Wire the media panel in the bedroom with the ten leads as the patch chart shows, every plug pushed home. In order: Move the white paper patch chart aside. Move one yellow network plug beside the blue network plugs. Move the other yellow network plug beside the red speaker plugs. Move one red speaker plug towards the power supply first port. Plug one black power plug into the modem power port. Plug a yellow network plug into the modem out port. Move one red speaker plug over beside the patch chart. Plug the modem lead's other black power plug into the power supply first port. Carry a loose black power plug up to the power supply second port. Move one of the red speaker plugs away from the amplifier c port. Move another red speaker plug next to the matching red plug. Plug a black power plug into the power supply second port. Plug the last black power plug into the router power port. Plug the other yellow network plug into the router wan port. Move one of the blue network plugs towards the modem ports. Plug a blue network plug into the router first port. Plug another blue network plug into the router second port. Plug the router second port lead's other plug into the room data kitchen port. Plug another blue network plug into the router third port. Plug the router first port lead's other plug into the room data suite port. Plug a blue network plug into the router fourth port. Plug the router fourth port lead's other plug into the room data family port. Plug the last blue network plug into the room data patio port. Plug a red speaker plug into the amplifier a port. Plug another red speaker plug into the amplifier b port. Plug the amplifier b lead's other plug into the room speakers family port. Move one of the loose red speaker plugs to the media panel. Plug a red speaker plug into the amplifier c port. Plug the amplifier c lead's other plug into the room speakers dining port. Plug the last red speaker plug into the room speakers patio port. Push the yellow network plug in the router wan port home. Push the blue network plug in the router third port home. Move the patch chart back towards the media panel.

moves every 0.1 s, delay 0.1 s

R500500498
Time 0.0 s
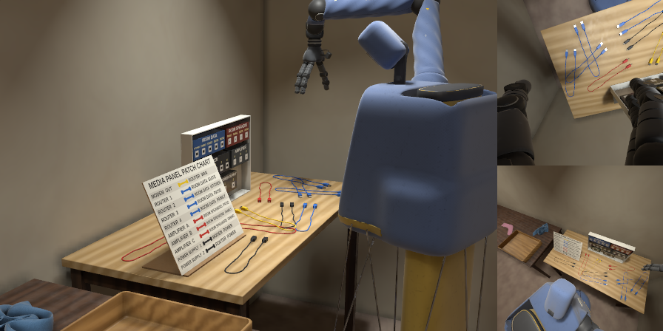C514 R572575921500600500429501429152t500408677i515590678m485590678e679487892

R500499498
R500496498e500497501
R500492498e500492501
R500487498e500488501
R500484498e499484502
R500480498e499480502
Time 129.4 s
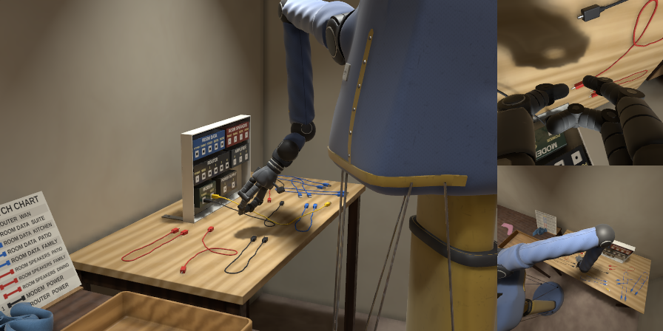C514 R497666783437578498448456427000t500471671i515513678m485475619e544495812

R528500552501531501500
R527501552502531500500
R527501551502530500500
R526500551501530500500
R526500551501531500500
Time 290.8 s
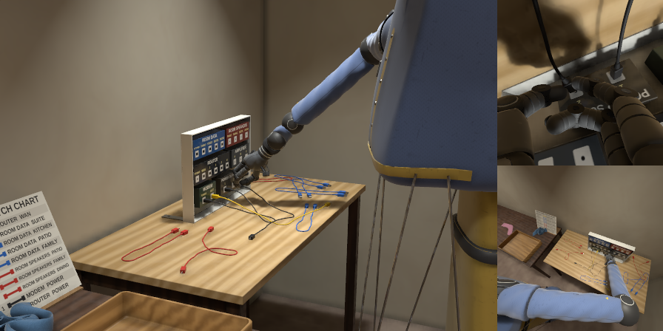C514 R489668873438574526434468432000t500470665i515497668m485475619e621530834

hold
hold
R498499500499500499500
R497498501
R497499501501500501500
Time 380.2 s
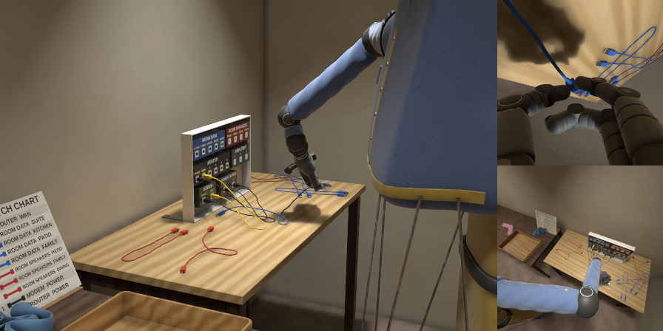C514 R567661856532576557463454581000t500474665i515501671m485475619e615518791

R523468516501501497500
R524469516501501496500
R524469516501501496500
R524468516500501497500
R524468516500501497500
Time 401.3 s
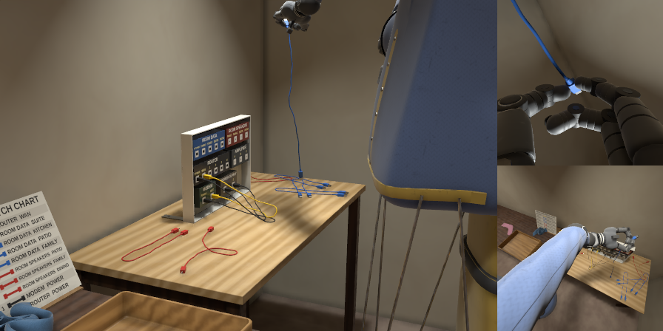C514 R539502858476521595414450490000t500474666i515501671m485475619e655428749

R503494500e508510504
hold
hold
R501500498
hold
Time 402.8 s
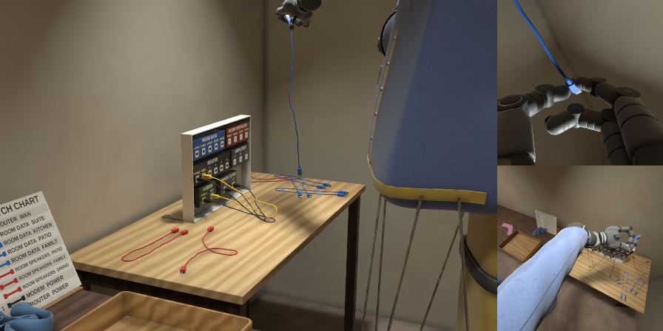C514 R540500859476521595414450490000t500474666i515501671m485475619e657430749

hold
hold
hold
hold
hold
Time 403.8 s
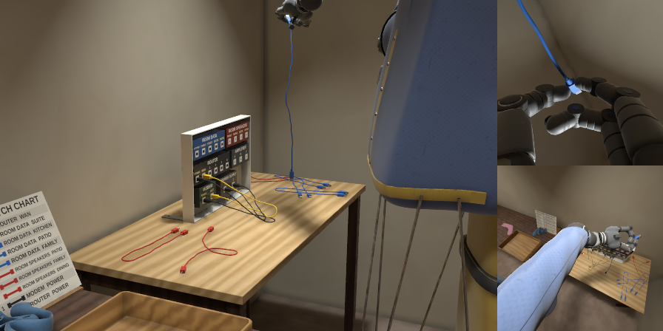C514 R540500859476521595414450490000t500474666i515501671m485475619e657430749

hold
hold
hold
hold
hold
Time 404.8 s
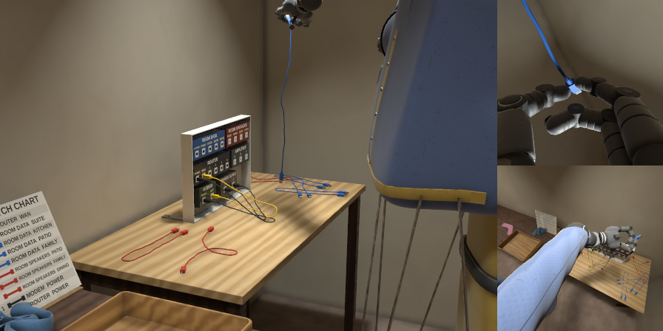C514 R540500859476521595414450490000t500474666i515501671m485475619e657430749

hold
hold
hold
hold
hold
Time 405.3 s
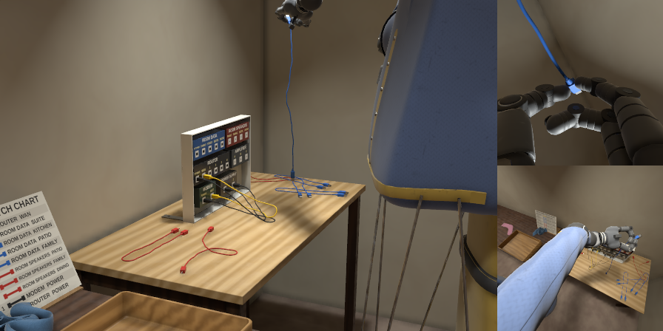C514 R540500859476521595414450490000t500474666i515501671m485475619e657430749

hold
hold
hold
hold
hold
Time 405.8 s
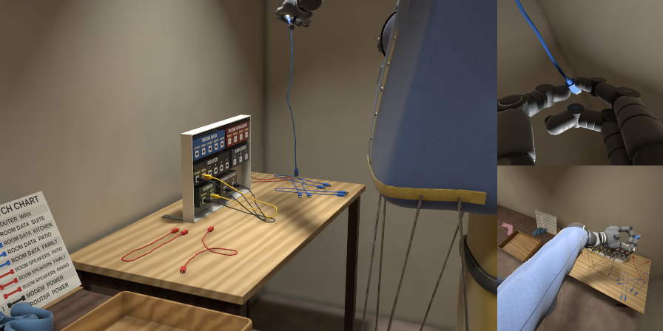C514 R540500859476521595414450490000t500474666i515501671m485475619e657430749

hold
hold
hold
hold
hold
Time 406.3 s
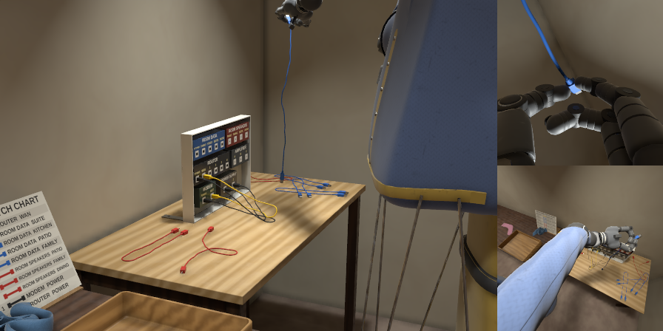C514 R540500859476521595414450490000t500474666i515501671m485475619e657430749

hold
hold
hold
hold
hold
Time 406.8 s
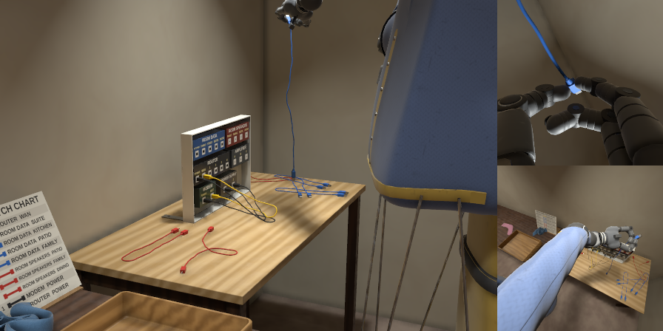C514 R540500859476521595414450490000t500474666i515501671m485475619e657430749

hold
hold
hold
hold
hold
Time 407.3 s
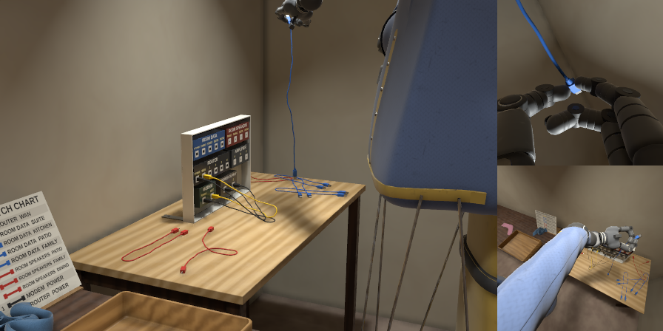C514 R540500859476521595414450490000t500474666i515501671m485475619e657430749

hold
hold
hold
hold
hold
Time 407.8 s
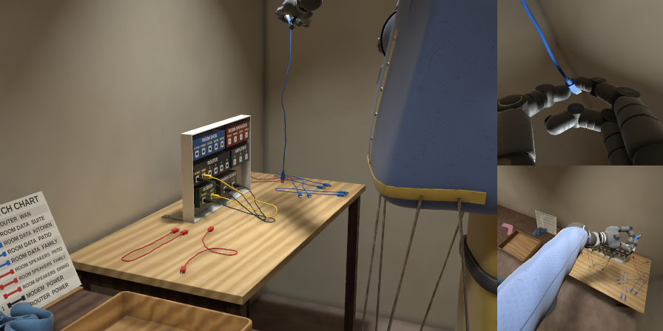C514 R540500859476521595414450490000t500474666i515501671m485475619e657430749

hold
hold
hold
hold
hold
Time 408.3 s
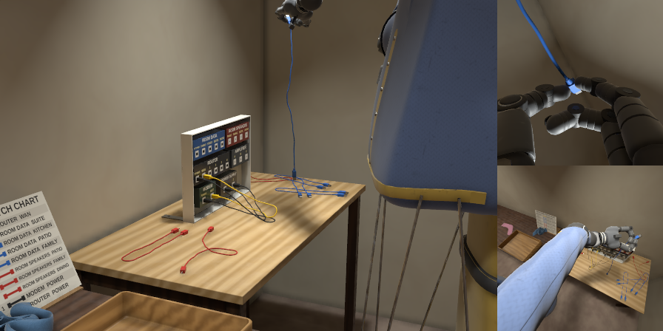C514 R540500859476521595414450490000t500474666i515501671m485475619e657430749

hold
hold
hold
hold
hold
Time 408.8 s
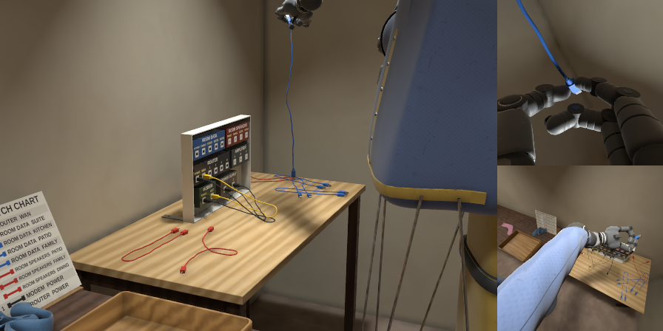C514 R540500859476521595414450490000t500474666i515501671m485475619e657430749

hold
hold
R502501498500497500500
R504501498500493500500
R507501497500489500500
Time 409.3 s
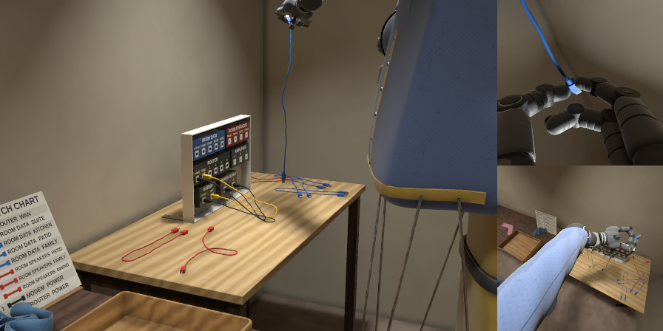C514 R540501859474522594414451487000t500474666i515501671m485475619e661431747

R509502496500486500500
R511503496500482500500
R511504497500479500500
R511503498500477500500
R510504498500477500500e533523491
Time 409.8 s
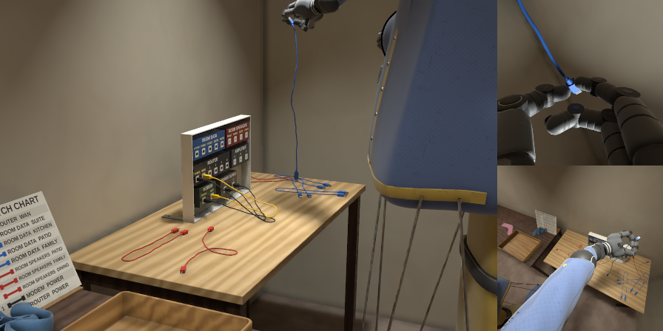C514 R544502858452522585419451467000t500474666i515501671m485475619e677436741

R510504498500477500500e527522494
R510504497500477500500e522523498
R510504498500477500500e517524502
R509505498500477500500
R509505499500477500500
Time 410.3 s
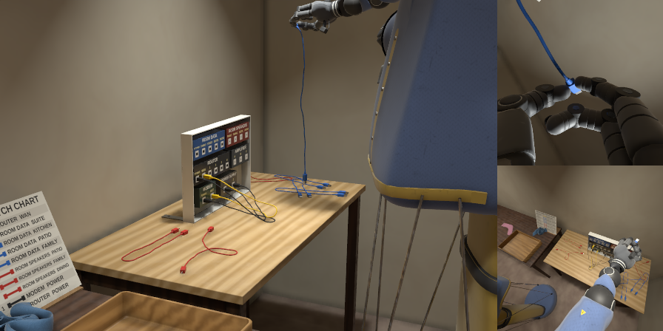C514 R548505857423522560438451439000t500474665i515501671m485475619e691446737

R509505499500478500500
R509505499500478499500
R508505498500477499500
R507505499500477500500
R507506499500478500500
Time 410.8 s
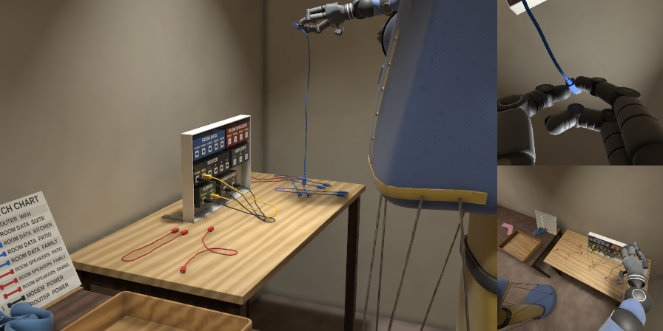C514 R554508856405523522469451418000t500474665i515501671m485475619e693459744

R507506499500478500500
R507505499500478499500
R507505499500478499500
R506505499499478500500
R505505498499478500500
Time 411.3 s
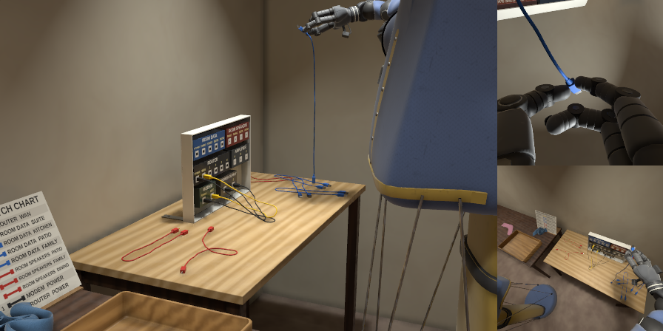C514 R558510855404524489498451413000t500474665i515501671m485475619e688471754

R505506499500478499500
R505507498500477499500
R504510497500477499500
R502522494501479499500
R500535490502481498500
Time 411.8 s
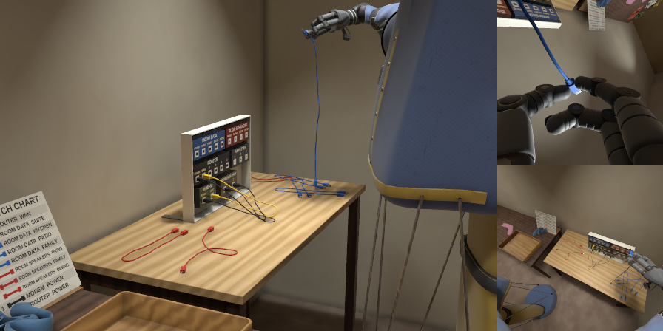C514 R562514855415525453531450419000t500474665i515501671m485475619e675490769

R498542487502485497500
R496545484502489496500
R492544479503494495500
R489541476503499494500e491491503
R490535476503502494500e493486501
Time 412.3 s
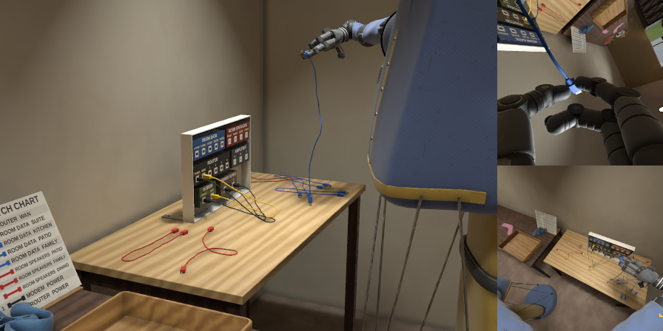C514 R560536848429530436546451426000t500474665i515501671m485475619e665497776

R491531478503503495500
R490529479503503496500
R490528480503504496500
R490527480503504496500e493476497
R490529478503504495500e495477496
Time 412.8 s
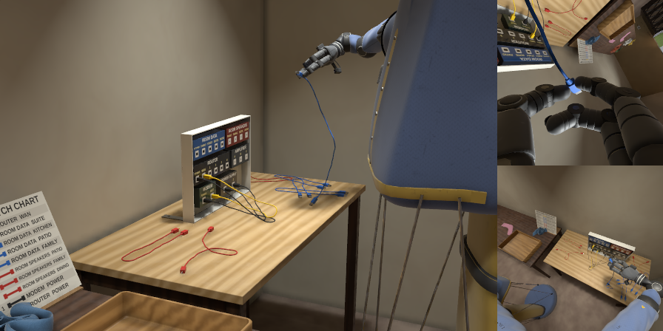C514 R554552837429539441538451422000t500474665i515501671m485475619e663482774

R488533474504505495500
R487537472504506494500
R485538473504507493500
R482539475504508493500
R480538477503510493500
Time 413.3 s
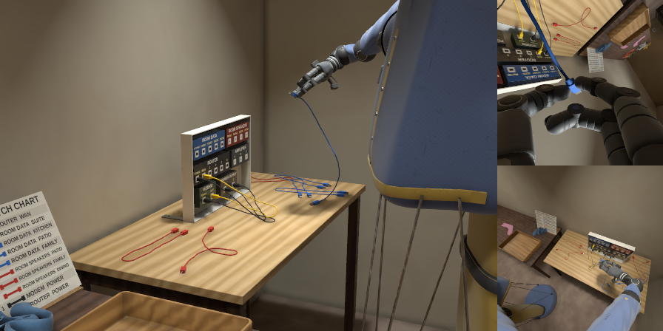C514 R546572824428550451524453415000t500474665i515501671m485475619e655464771

R478538479503512493500
R476538482502514493500
R474537484502516493500
R472536487502518493500
R471535490501520493500
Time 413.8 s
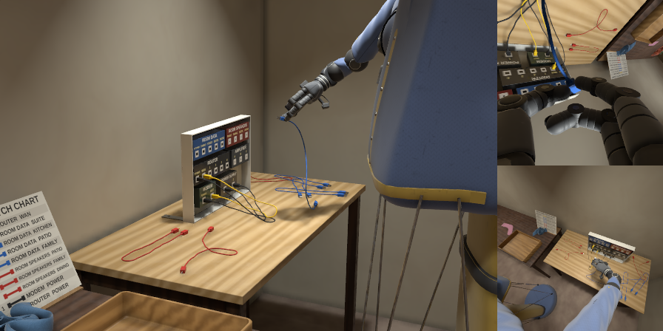C514 R533593815425560471498454411000t500474665i515501671m485475619e648461773

R469533492501521494500
R469532493501521494500
R469531494501521493500
R468531495501522493500
R467531495501522494500
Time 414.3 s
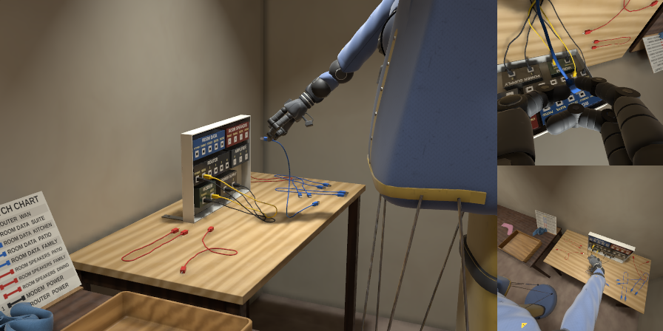C514 R517611813427568498462457418000t500474665i515501671m485475619e641470778

R464530496500520495500
R461528501500518495500
R458524506501514496500
R457518510501510497500
R456512515500507498500
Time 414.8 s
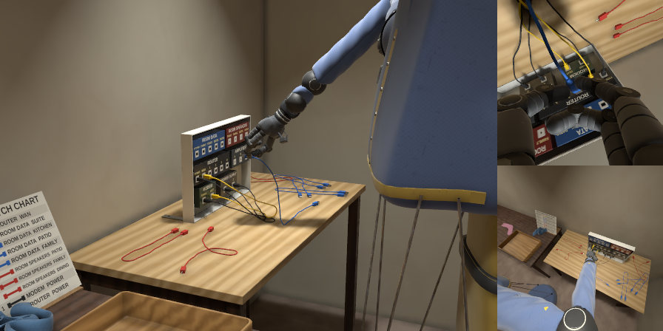C514 R499625814435574518437461433000t500474665i515501671m485475619e633485785

R456509518
R459512519
R464520517
R471527512
R482529507
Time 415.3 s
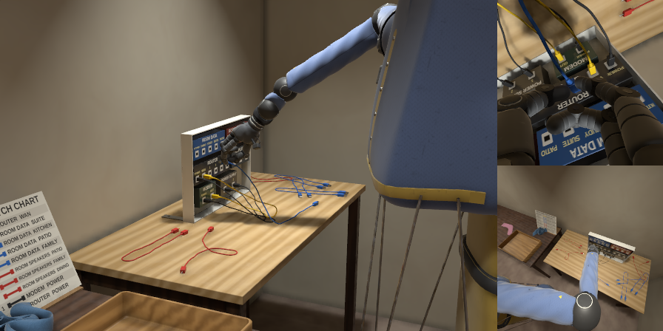C514 R478633823438575521433462437000t500474665i515501671m485475619e621507790

R491524504
R496517502
R497510500
hold
R501501499
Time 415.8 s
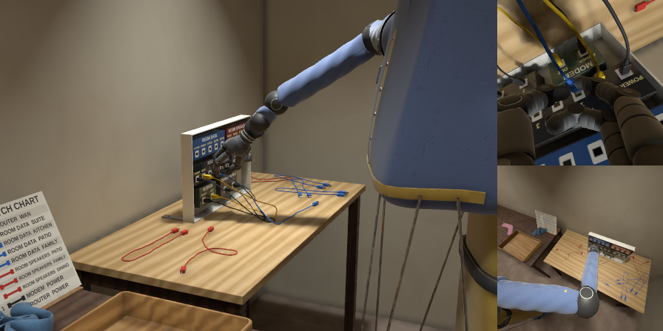C514 R471644826438575521433462437000t500474665i515501671m485475619e615519791

hold
hold
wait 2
R500499500
hold
hold
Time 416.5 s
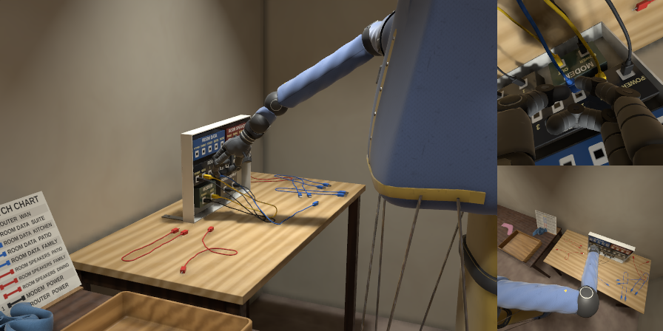C514 R471645827438575522432462437000t500474665i515501671m485475619e615519791

hold
R500498501500501499500
R499496503500502498500
R497497502
R497499501
R498501501
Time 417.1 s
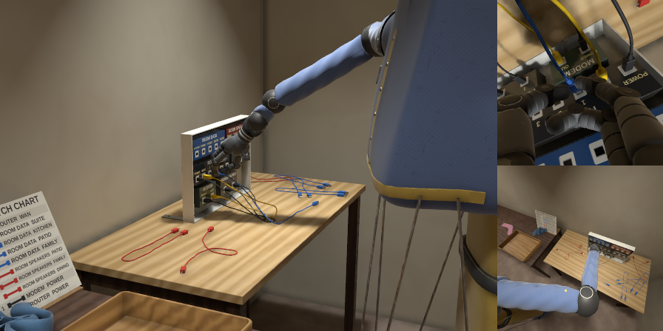C514 R470644828439576522431463438000t500474665i515501671m485475619e614520791

R498500501
R498500500
R498499500500501499500
hold
hold
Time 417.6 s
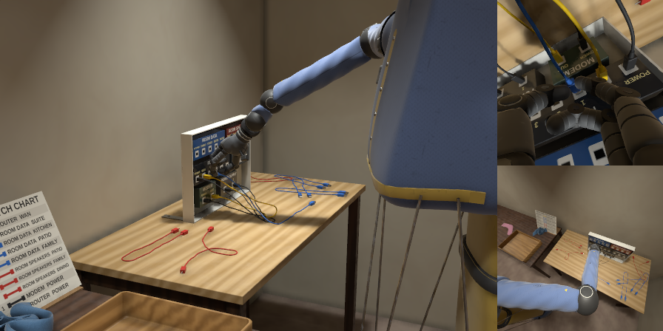C514 R469644828440577523430464439000t500474665i515501671m485475619e613522791

hold
hold
R500498500500500499500
R499498500
hold
R499499500502500504500
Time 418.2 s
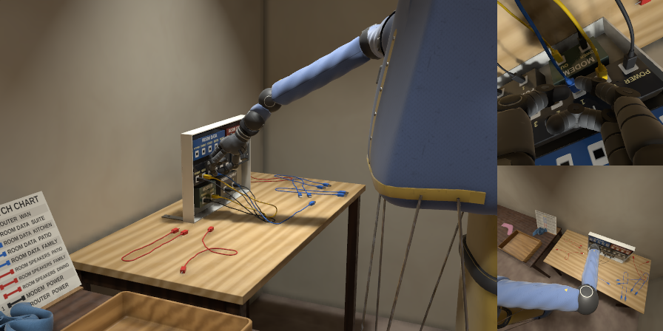C514 R469644829441578523429464439000t500474665i515501671m485475619e612522791

R500499500503500508500
R501500499504500510500
R501500499505500509500
R501500499504500506500
hold
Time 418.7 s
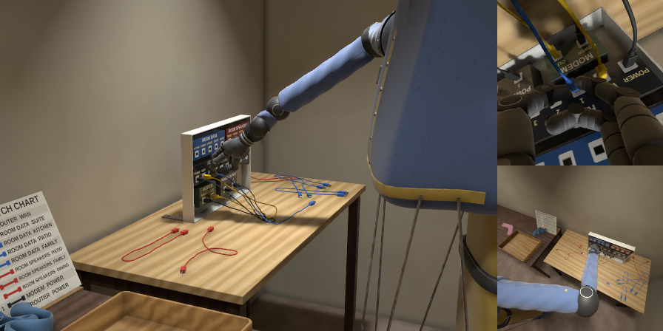C514 R468644829432568527434460436000t500474665i515501671m485475619e614520791

hold
hold
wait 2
Rt500498504
Rt500514503
hold
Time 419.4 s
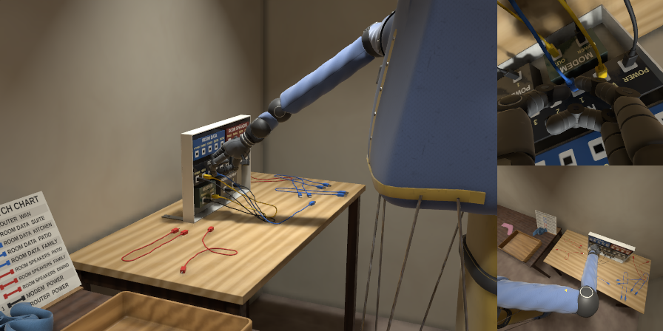C514 R468644829431568527435459436000t500473666i515500671m485475619e615520791

Ri500482488
hold
hold
Ri500479486
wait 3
R496499500
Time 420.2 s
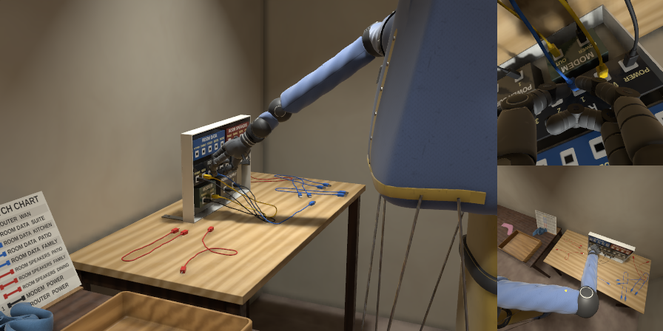C514 R469644829432568528434460436000t500474672i515501672m485475619e615520791

R494499500
R492500501
R491500502
R491500502
R492501502
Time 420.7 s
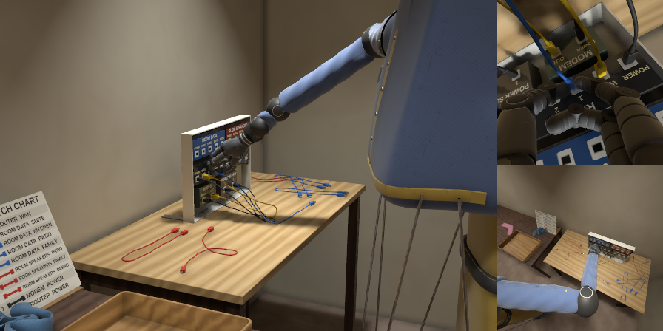C514 R467643829432568528434460436000t500473673i515500670m485475619e614521791

hold
hold
hold
R496500501
R495500501
R494500502
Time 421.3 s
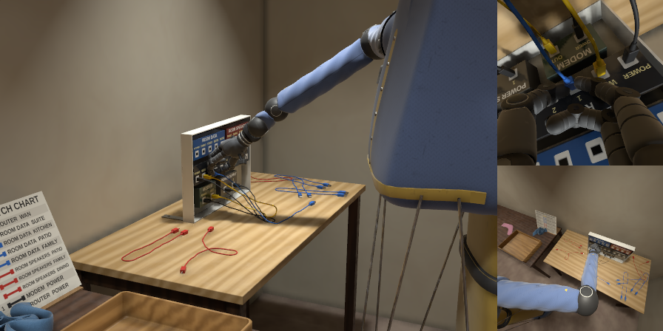C514 R466643830432568528434460436000t500472673i515500670m485475619e613523791

R493501503500499501500
hold
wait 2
R496500502
R498500501
R500500500
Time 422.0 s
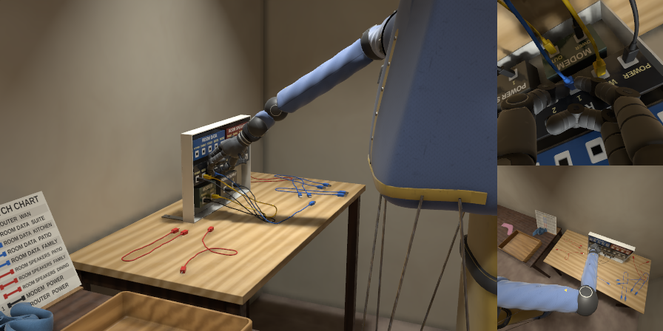C514 R466643830432568527434460436000t500472673i515500670m485475619e613523791

R501500499
R501500499
hold
hold
Rt500500499i500516508
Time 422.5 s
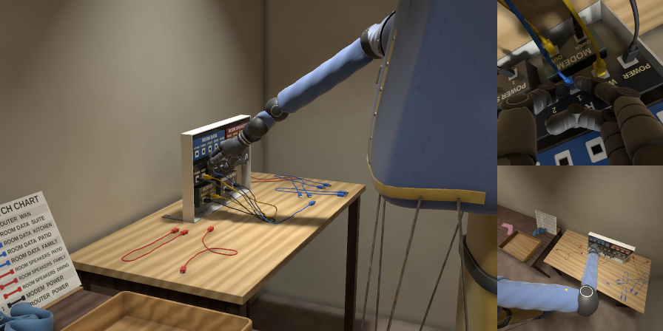C514 R466643830431567527435459436000t500473673i515500670m485475619e613522791

Rt500500499i500522509
Rt500500499i500526509
Rt500500501i500517506
Rt500500501i500512506
Ri500507505
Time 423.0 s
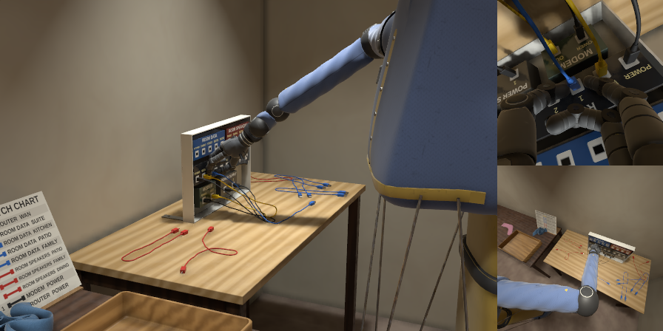C514 R467643830431568527435460436000t500472673i515514677m485475619e614522791

Ri500504504
Ri500503504
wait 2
Ri500506502
Ri500508501
R501501500i500509500
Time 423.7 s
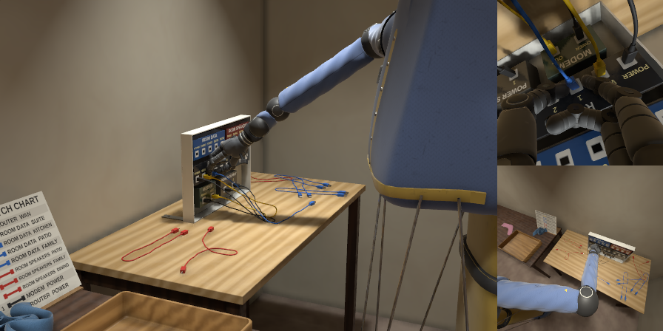C514 R467643830431568526435459436000t500472674i515511678m485475619e614522791

R512499495i500510500
R526497487i500509500
R542492479i500501500
R551486474i500495500
R556484473i500493500
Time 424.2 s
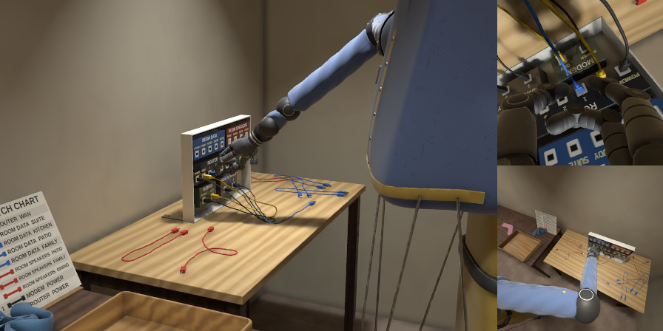C514 R482640823431567527435460436002t500472674i515518678m485475619e621507790

R555486472
R555489472
R556492472
R557495472i500499500
R558498471
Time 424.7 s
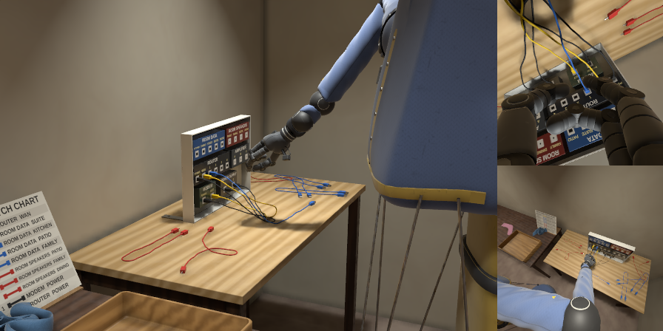C514 R511635809431567527435460436000t500472674i515513678m485475619e628484785

R558500471
R558501472
R557501472
R556501473
R548501476
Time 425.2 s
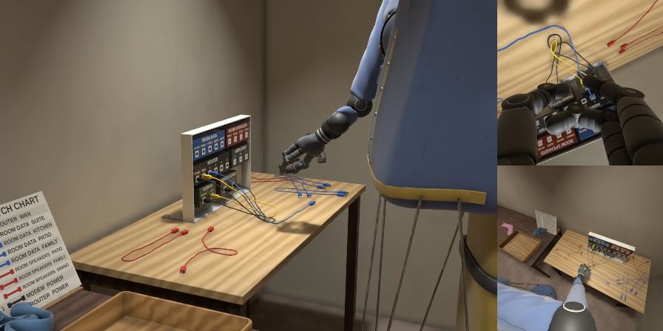C514 R538634796431568527435460436000t500472674i515513678m485475619e631474782

R538501481
R527502486
R518502491
R510501495
hold
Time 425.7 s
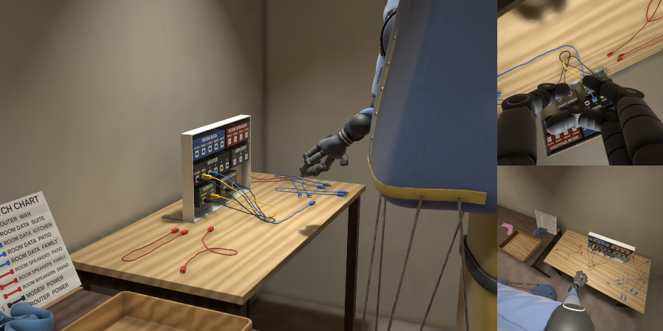C514 R553635788431567527435459436000t500472674i515513678m485475619e631471781

hold
hold
hold
R500501498
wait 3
B499499501
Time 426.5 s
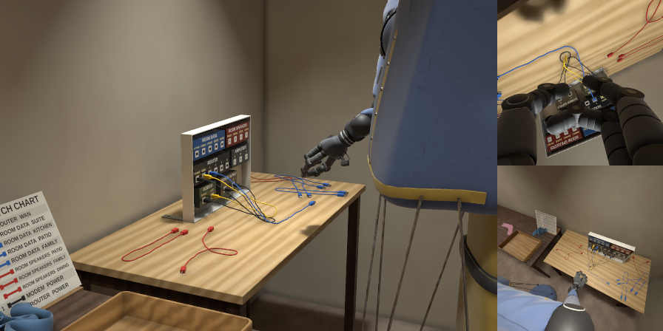C514 R553635788431567527435459436000t500472674i515513678m485475619e632472781

B497497503
B494495506
B491491509
B487488512
B484485515
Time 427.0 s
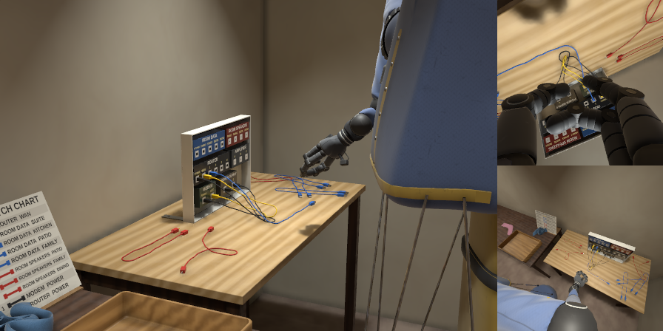C514 R553635789431567526436459434000t500472674i515513678m485475619e631472784

B481482519
B478479522
B475476525
B472473527
B470471529
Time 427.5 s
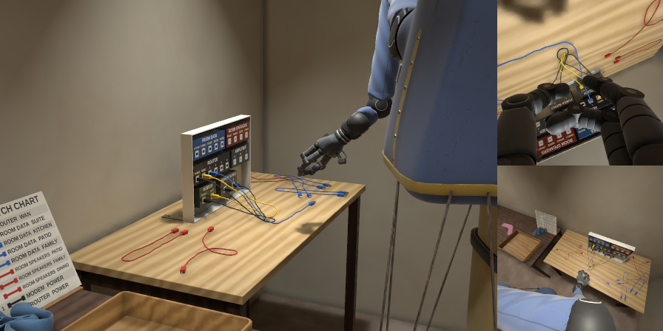C514 R549635794429567519442459429000t500472674i515513678m485475619e628472796

B468468532
B465466535
B463464537
B461462538
R501500499 B459460540
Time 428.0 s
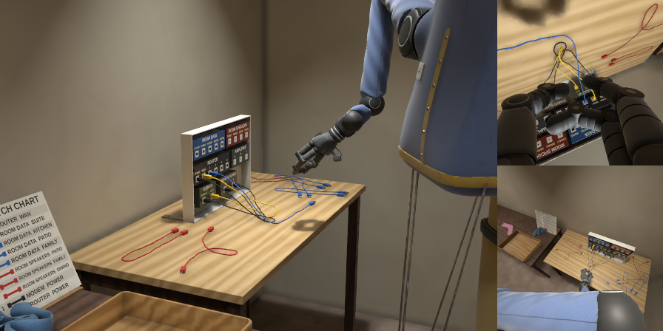C514 R544635800427567510452459422000t500472674i515513678m485475619e622472812

B458459542
B457457543
B456456543
B455455544
B455455545
